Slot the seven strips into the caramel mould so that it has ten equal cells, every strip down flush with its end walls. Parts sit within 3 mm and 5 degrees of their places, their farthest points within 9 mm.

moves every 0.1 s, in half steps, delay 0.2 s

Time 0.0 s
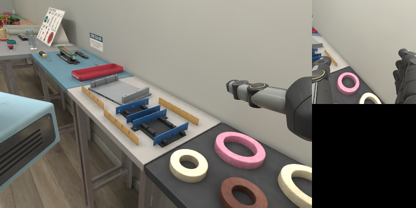C527 R558518324521507597592464483152t500408676i530590678m500590678r470590678e498410285

hold
Ri500503499r500503499
Ri500513494r500513494
Ri500520490r500520490
Ri500528483r500528483
Ri500522485r500522485
Ri500512491r500512491
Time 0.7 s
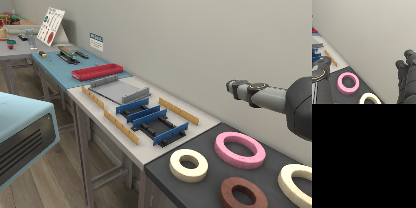C527 R558518324521507597592464483152t500408676i530610668m500590678r470610668e498410285

Ri500506495r500506495
Ri500503497r500503497
hold
R495500504498498499500t500504500m500497500
R489500510497494498500t500507500m500493500
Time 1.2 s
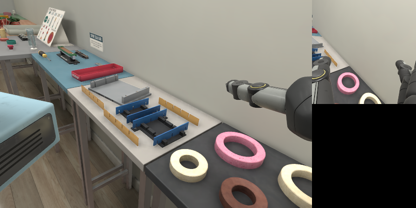C527 R558518324521507597592464483152t500407676i530622659m500590678r470622659e498410285

R476502523490484496500t500510500m500490500
R464502536484476495500t500510500m500490500
R455504547481468493500t500510499m500490499
R446504554477462491500t500508499m500490499
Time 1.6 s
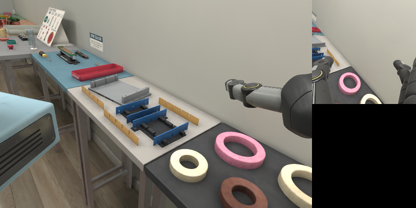C527 R554519327514511598592462492142t500416676i530621660m500581679r470621660e496408288

R445504555477458488500t500507500m500489500
R445504555478456486500t500506500m500489500
R448504555481456486500t500507500m500489500
R449504553481456486500t500507500m500489500
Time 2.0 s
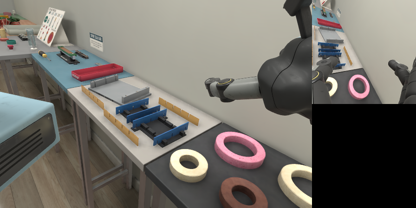C527 R542520338488526596587456523119t500425676i530621660m500568678r470621660e491403295

R449504553482456484500t500508500m500489500
R450504554483456482500t500508499m500489500
R451504552484456483500t500509500m500488500
R451504552486454484500t500509500m500488500
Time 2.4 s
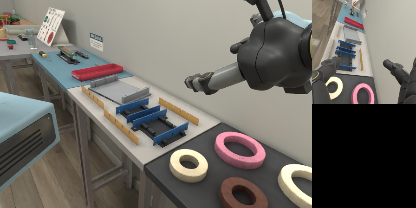C527 R531521349463541583569452554098t500433676i530621660m500555678r470621660e485400304

R451504552489454484500t500509500m500488500
R452504551491454485500t500509500m500488500
R452504551491456485500t500509500m500488500
R452504551491454485500t500509500m500488500
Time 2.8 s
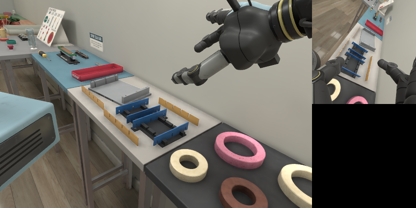C527 R519523361443555560537451579071t500444676i530621660m500539678r470621660e481398311

R452504551492454483500t500511500m500488500
R451504552493454484500t500512500m500489500
R450504551495454485500t500512500m500489500
R451506550495454485500t500512500m500495500
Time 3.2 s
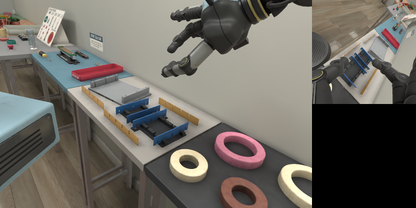C527 R508524371433565536502454589046t500455676i530621660m500525678r470621660e476397319

R454506549497454486500t500512500m500495500
R452506548496452488500t500512500m500497500
R449506549496452488500t500512500m500497500
R448506550498452487500t500512500
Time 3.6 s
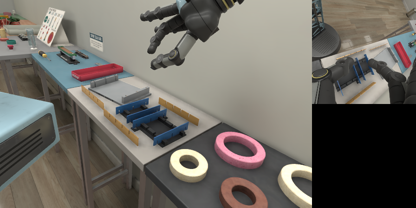C527 R499525379432572514472457586028t500467676i530621660m500518678r470621660e473397326

R448504550498454487500t500504499i500503497m500494498r500503497
R449506549498454487500t500510496i500500499m500483493r500500499
R449508549499452490500t500503500i500504496m500501500r500504496
R448508550499452490500t500503499i500505496m500501500r500505496
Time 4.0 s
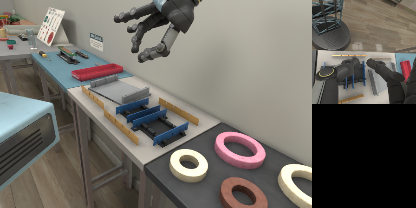C527 R488526389439578489440463571012t500478676i530620661m500514677r470620661e468397334

R446506549499452490500t500507498i500503497m500495498r500503497
R446506549500452488500t500500501i500505496m500505502r500505496
R445508548502452489500i500503497r500503497
R445510548501452491500
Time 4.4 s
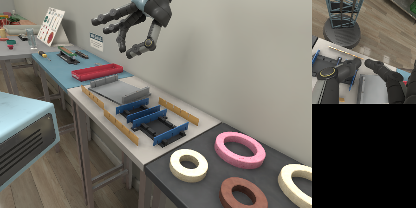C527 R477528399452582469416469545000t500484674i530621660m500508675r470621660e465398343

R445508548501452491500t500499501
R444508550499452490500
R442510549499452490500
R442512549502452489500
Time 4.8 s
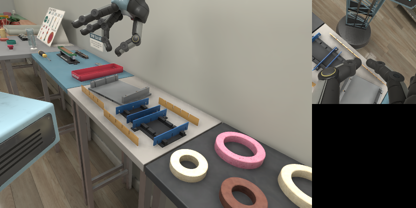C527 R466530409472585456404475512010t500482676i530624657m500516678r470624657e460401352

R440512548504452490500
R438512547501454491500
R439512549501454491500
R442516549501454491500
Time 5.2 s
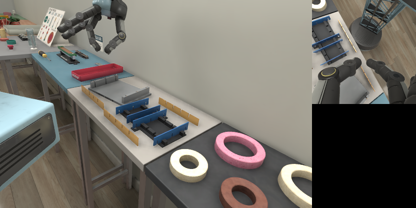C527 R454533418495587450404482478010t500482676i530625657m500516678r470625657e453404361

R446514542501460491500
R457514535500470493500
R469512523500478496500
R482510515501486498500
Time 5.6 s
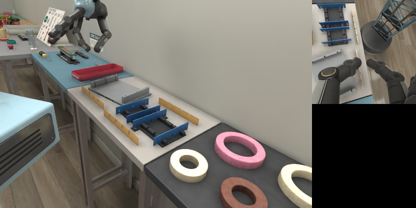C527 R443536428516586452415487449010t500482676i530625657m500516678r470625657e447407370

R490508508501492498500
R494508506501494498500
hold
hold
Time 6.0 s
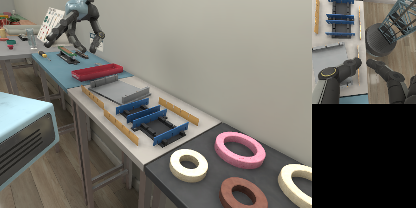C527 R439538431522586454420489441010t500482676i530625657m500516678r470625657e445409373

R501500498
hold
R500500500
R500508500
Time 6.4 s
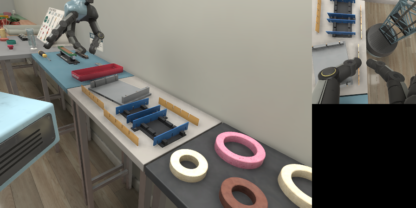C527 R439538431523586454420489441010t500482676i530625657m500516678r470625657e445409373

R501520503
R501546506
R500574507
R499596506
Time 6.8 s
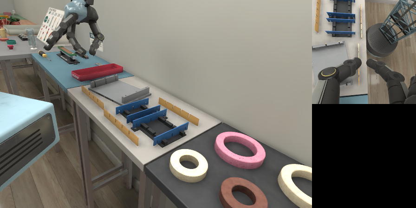C527 R439541432523586454420489441010t500482676i530625657m500516678r470625657e446411376

R499604506
R500596504
R501580503
R501556503
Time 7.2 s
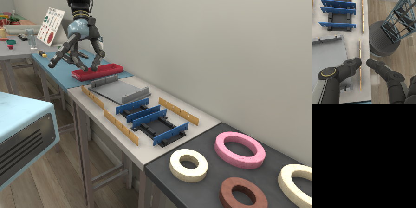C527 R439561433523586453420489441010t500482676i530625657m500516678r470625657e447422387

R500536500
R500522500
R500514500
R500508500
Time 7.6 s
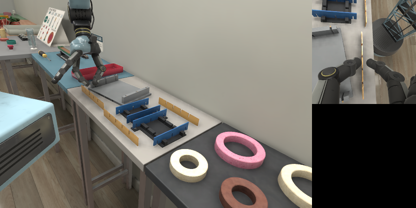C527 R439573433523586454420489441010t500482676i530625657m500516678r470625657e448427392

hold
hold
R500500500
R500510500
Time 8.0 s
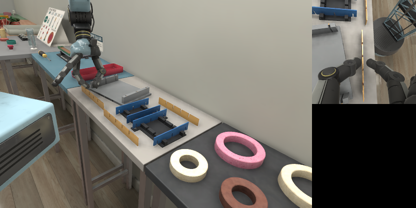C527 R438574433523586454420489441010t500482676i530625657m500516678r470625657e448427392

R501520498
R501530498
R498534499
R498530499
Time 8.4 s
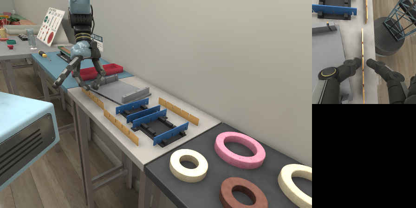C527 R439578433523586454420489441010t500482676i530625657m500516678r470625657e448429394

R498524499t500502500m500498500
R500516500t500505500m500495500
R500510500t500505500
Rt500505500m500495500
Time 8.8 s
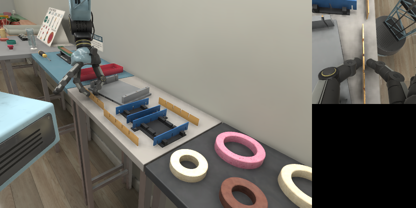C527 R438583433523586454420489441005t500484676i530625657m500513678r470625657e448433397

Rt500505500m500495500
Rt500501500m500499500
Rt500506497i500497503m500490495r500497503
R500498500t500512494i500493506m500481490r500493506
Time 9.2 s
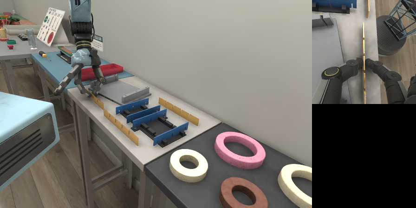C527 R438584433523586454420489441000t500487676i530625657m500511679r470625657e448433397

R500486500t500516491i500493506m500475486r500493506
R500468500t500515492i500492506m500476487r500492506
R501448498t500515493i500492506r500492506
R503438502i500492506m500476488r500492506
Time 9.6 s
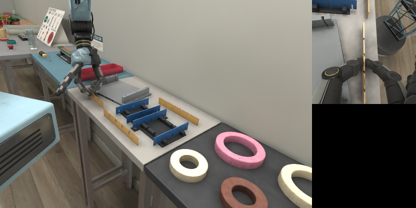C527 R438581433523586454420489441000t500489675i530617663m500509677r470617663e448431396

R519442519500496500500i500492505r500492505
R540454541500492500500i500492505r500492505
R559470560500490500500i500492505r500492505
R572480570500490500500i500492505r500492505
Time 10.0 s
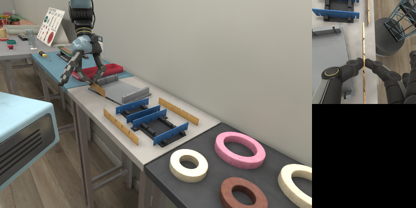C527 R442569437524586455422489438000t500489675i530607670m500509677r470607670e449426391

R578488576498488499500i500493504r500493504
R578496579498486499500
R575504577500486500500
R573508573501488498500
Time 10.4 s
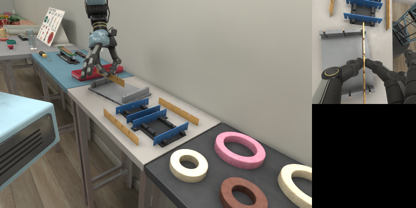C527 R458566453527586457428488432000t500489675i530599675m500509677r470599675e454432395

R561514561501490498500i500498501r500498501
R548518548501490498500
R528520531
R514520516
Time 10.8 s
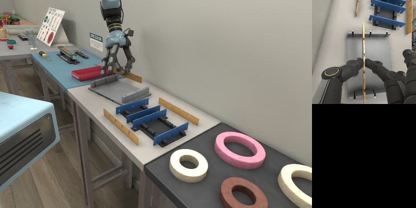C527 R471569466530586458433488427000t500489675i530598675m500509677r470598675e458442401

R504518505
R501510503
R500504500
hold
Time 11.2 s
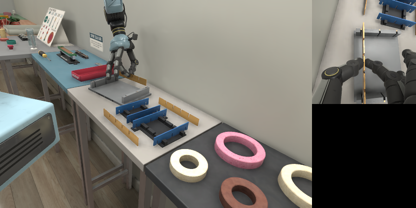C527 R473572469531586459434489426000t500489675i530597676m500509677r470597676e459445403

R498500499500498500500
hold
hold
R499504502
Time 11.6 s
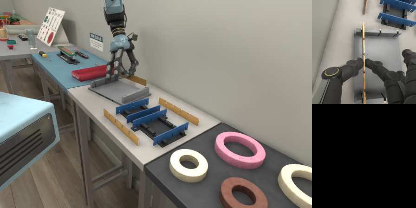C527 R473572469531586460434489426000t500489675i530597676m500509677r470597676e458445403

R500508504501500498500
R498510503501498498500
R499510502
R501510498
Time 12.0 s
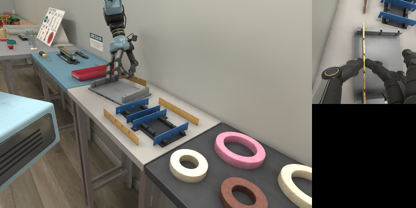C527 R473574469532586460435490425000t500489675i530597676m500509677r470597676e458445403

R506508499
R507504497
R502502497
R499504497
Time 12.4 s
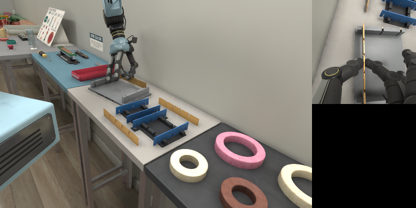C527 R473575469532586460435490425000t500489675i530597676m500509677r470597676e458446404

R498508499
R499510502
R499510502
R499510502
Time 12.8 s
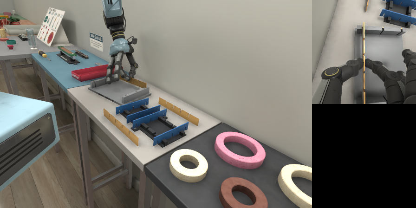C527 R473577469532586460435490425000t500489675i530597676m500509677r470597676e458447404

R500510500
R500512500
R500512500
R500510500
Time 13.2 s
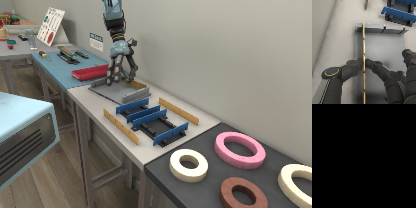C527 R473579469532586460435490425000t500489675i530597676m500509677r470597676e458448405

R500510500
R500510500
hold
hold
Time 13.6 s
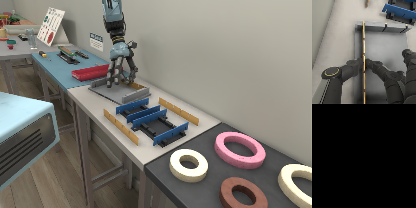C527 R473582469532586460435490425000t500489675i530597676m500509677r470597676e458450406

Rt500513494m500479490
Rt500506498m500491497
Rt500499500m500500501
Rm500501500
hold
R501500498t500499500m500500499
Rt500498499m500502499
Rt500496499m500503499
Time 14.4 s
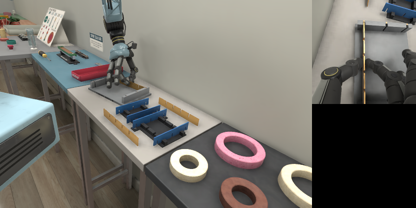C527 R473582469532586460435490425001t500487675i530597676m500511678r470597676e458450406

Rm500503499
R500494500t500497500i500509495m500503500r500509495
R500480500t500498501i500516491m500502501r500516491
R502466497i500516490r500516490
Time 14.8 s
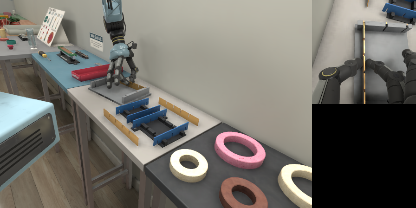C527 R473582469532586460435490425006t500484674i530597676m500514677r470597676e458449406

R508454491i500513491m500501501r500513491
R523452479499502497500r500507495
R544460454499504494500i500507494r500507494
R563470435495506492500i500506495r500505496
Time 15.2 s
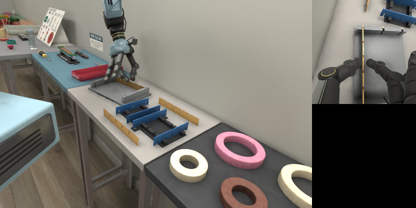C527 R475573467533586460434490425010t500482675i530614666m500516678r470614666e459443402

R574480426496508491500i500506495r500508493
R575488424496506491500
R576492422496506491500
R576496422496506491500i500505496
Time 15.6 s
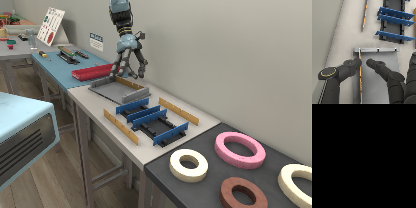C527 R488569454536583458431493428010t500482675i530616664m500516678r470622660e463435394

R578500423496508491500i500505496
R575504424495506490500i500505496
R574510426495506490500i500505495
R568514431495506492500
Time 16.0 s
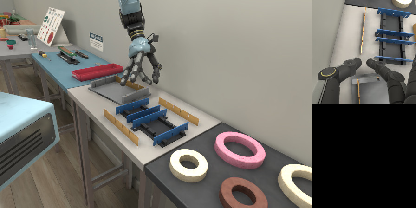C527 R504568438539580454427496431010t500482675i530621661m500516678r470625657e467430388

R556518443497506493500i500504496
R541518460
R522520476498502496500
R512518488
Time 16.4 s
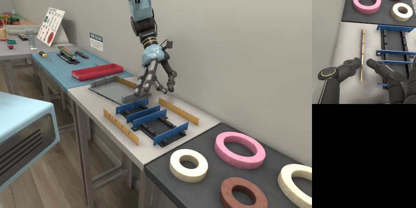C527 R518571425541576450425498434010t500482675i530621660m500516678r470625657e471430386

R505514496i500505496
R501508498
Ri500503497
R499500502
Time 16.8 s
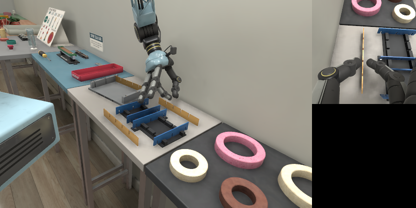C527 R520575422542576449424498435010t500482675i530623658m500516678r470625657e472432387

hold
hold
R503508499509498505500
R504516498518498513500
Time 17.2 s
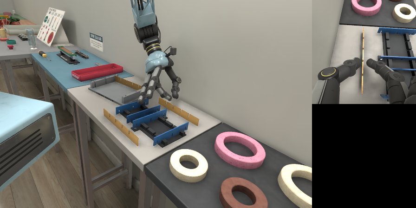C527 R520575422542576449424498435010t500482675i530625656m500516678r470625657e472432387

R505524496520500517500
R504530498519500519500
R502532501
R503526499t500501500m500498500
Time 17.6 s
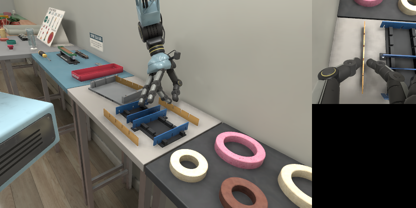C527 R520580422534585460425499434010t500482675i530625656m500516678r470625657e478429381

R500518500502500501500t500504500m500495500
R500512500
Rt500504500m500495500
Rt500504500m500495500
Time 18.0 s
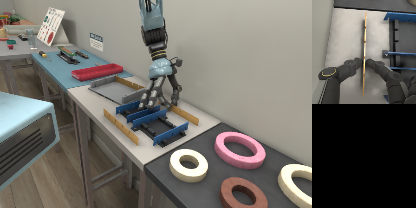C527 R521584422532587461425498434003t500485675i530625656m500512678r470625657e479431382

Rt500504500m500495500
Rt500502499i500499501m500495498
R500498500t500508496i500494505m500486493r500495504
R500484500t500514493i500493506m500477487r500493506
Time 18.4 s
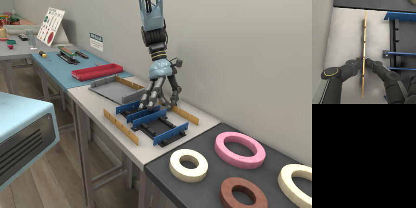C527 R521584422532587462425499434000t500487676i530625657m500510679r470625657e479431382

R500466500t500515492i500493506m500476486r500493506
R498448499t500516493i500492506m500476487r500492506
R494440501t500515493i500492506r500492506
R473442517500498500500i500492506r500492506e485470479
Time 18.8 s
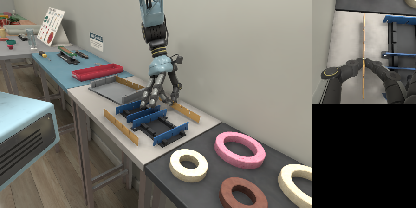C527 R521578422532587462425499434000t500488675i530617663m500508677r470617664e478427379

R450452532497496501500i500492505r500492505e477482495
R426468548496496502500i500492505r500492505
R411478558494496501500i500492505r500493504
R405484559494496501500i500492504r500492504
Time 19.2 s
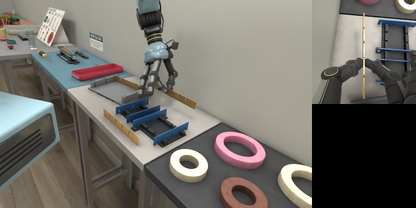C527 R511568428532587462426497432000t500488675i530607670m500508677r470607670e473423377

R405490559494494501500
R403496558496494502500i500496502r500494503
R404498561496496502500i500495502r500494502
R404500561496496502500
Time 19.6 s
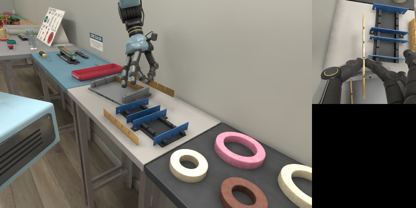C527 R491565441533586460429494430000t500488675i530599674m500508677r470599674e465425385

R405506559496494502500
R408510558497494501500
R412514556497496501500
R424518547497496501500
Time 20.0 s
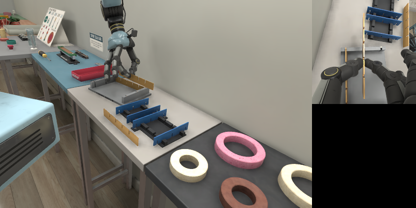C527 R471566453533585459432492427000t500488675i530595676m500508677r470594676e456432394

R440522536497496501500
R463522522499498502500
R483520513
R495516504
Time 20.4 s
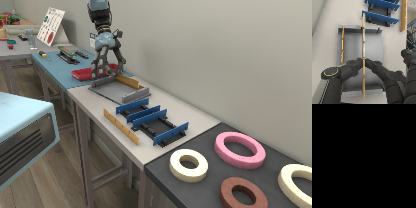C527 R458571461534584458433490426000t500488675i530595676m500508677r470594676e450439401

R500510500
R500504500
hold
R500500500
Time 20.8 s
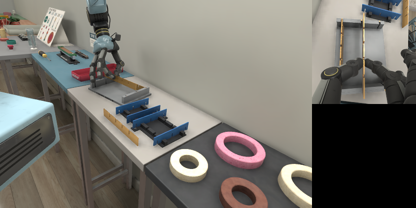C527 R457573462534584458433490426000t500488675i530595676m500508677r470594676e450441402

hold
R501500498500498500500
R500504500504496498500
R498508499505496496500
R498510499502496497500
R501510498501498498500
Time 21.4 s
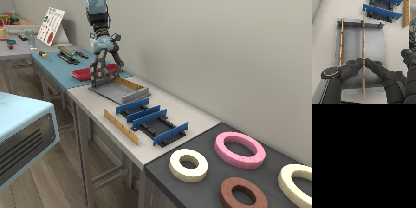C527 R457574462535585460435492425000t500488675i530595676m500508677r470594676e449440402

R506508499
R507504497
R505504496
R500504496
